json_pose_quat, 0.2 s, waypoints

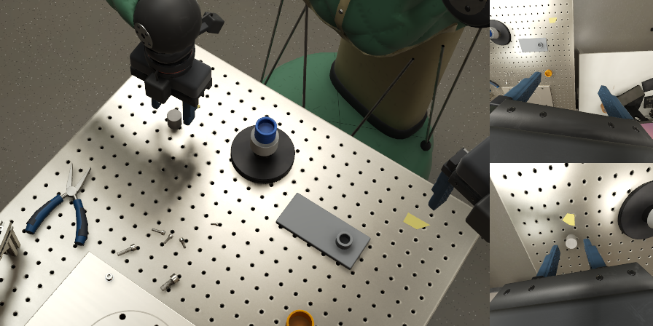R 578 76 925, 0 0 -100, -34 94 0, 46. L 525 551 1194, 0 0 -100, 0 100 0, 110. Camera 953 623 1929, -35 -35 -87, -76 64 5
{"right": {"position": [0.578, 0.076, 0.925], "rotation": [0.002, -0.173, 0.985, 0.000], "gripper": 0.046}, "left": {"position": [0.525, 0.551, 1.194], "rotation": [0.001, 0.000, -1.000, 0.001], "gripper": 0.110}}

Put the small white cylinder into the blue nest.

{"right": {"position": [0.577, 0.077, 0.914]}, "left": {"position": [0.525, 0.552, 1.194]}}
